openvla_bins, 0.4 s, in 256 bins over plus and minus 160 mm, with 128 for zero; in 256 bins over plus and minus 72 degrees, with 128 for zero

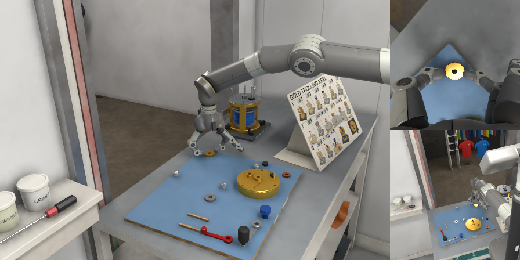R 58 89 1491, 4 91 41, 96 -15 25, 35, tips 0 -31 158, 30 121 161, 0 27 160, -30 121 160. Base. Camera 1522, -4 -91 -41

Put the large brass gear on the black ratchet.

128 121 125 128 128 128 33 128 129 128 128 121 134 128 128 128 128 121 133 128 128 128
